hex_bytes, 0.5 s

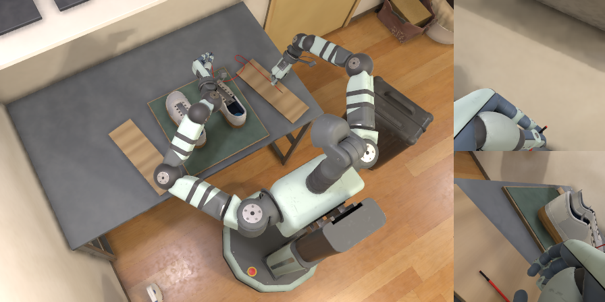R 310 1441 855, 1 100 0, -74 1 -67, 11, tips 14 22 90, 14 57 92, 6 36 63, -8 34 56. L 15 1154 777, 44 28 85, 89 1 -46, 0, tips 11 -35 106, 14 -45 106, 5 -38 54, -8 -36 48. Base. Camera 2260, 6 94 35, 100 -6 0

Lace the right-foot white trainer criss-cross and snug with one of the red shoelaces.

7A37F89EC7FE80680EED380080E7FA8027DE7F68008007F2800800800800800800800800800FFC800800800800800800800800800800800800800800800
